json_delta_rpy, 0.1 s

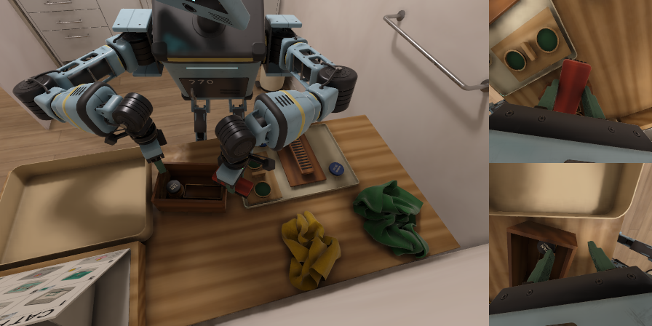R 454 -176 916, 0 0 -100, -91 -42 -1, 65. L 552 66 938, 0 1 -100, 86 -52 0, 43. Base. Camera 858 50 1519, -54 6 -84, 6 100 4

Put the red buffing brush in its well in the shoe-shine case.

{"right": {"position": {"x": -12.1, "y": -7.5, "z": -0.2}, "rotation": {"roll": -0.1, "pitch": 0.5, "yaw": 4.0}, "grip": 0.63}, "left": {"position": {"x": -4.8, "y": -15.8, "z": -0.8}, "rotation": {"roll": -0.1, "pitch": 0.1, "yaw": 4.1}, "grip": 0.30}}
